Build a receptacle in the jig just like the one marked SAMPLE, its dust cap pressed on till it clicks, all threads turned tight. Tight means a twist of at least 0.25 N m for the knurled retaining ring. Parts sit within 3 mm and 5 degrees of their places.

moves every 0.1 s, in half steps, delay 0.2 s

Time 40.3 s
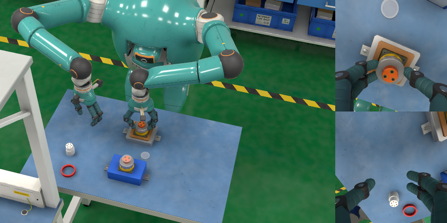C548 R443841548501600500580500440054t500464646i512535647m488535647e388777599 L490852550501600499400501500041t500529645i512472646m488471647e563777552

L500502504500604500500e505508498
L500502504502602501500
L502502505502602501500
L502502505500602500500
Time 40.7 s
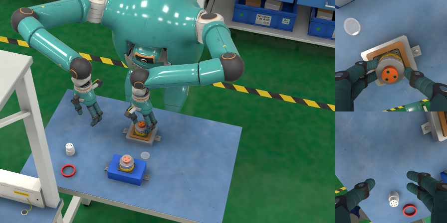C548 R443841548501600500580500440054t500464646i512535647m488535647e388777599 L490852550501600498429502571041t500529645i512472646m488471647e563779551

L503502504501602498500e501508498
L503502504501602498500
L503502504502602501500
L504500502502602501500
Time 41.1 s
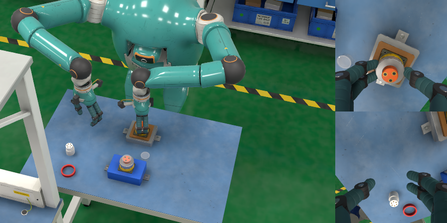C548 R443841548501600500580500440054t500464646i512535647m488535647e388777599 L491852551500600498509502600041t500529645i512472646m488471647e565782551

L504500502501602498500e503506499
L502502501501602498500
L502502501500590500500t500488497i500510498m500510498
L502500501502568501500t500499500i500501500m500501500
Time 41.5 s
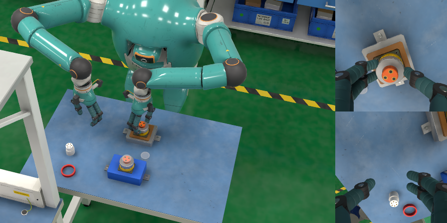C548 R443841548501600501580500440054t500464646i512535647m488535647e388777599 L491852551499600498569502572041t500529645i512472646m488471647e566784551

L502500501501540498500t500501500i500499500m500499500
Lt500503500i500498500m500498500
L500500500500492500500t500504500i500497500m500497500
Re500502500 L500500500500472500500t500505500i500495500m500495500e499490502
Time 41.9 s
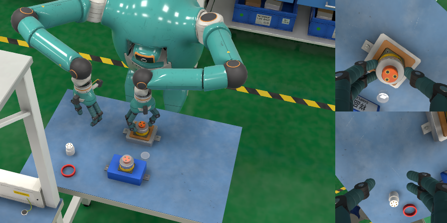C548 R443841548501600501580500440054t500464646i512535647m488535647e388777599 L491852551499600499596501527044t500530645i512470647m488469647e566786550

L500500500500446500500
L499498502500418500500t500503500m500497500
L497498501500400500500m500499500e499488502
L497500501500394500500
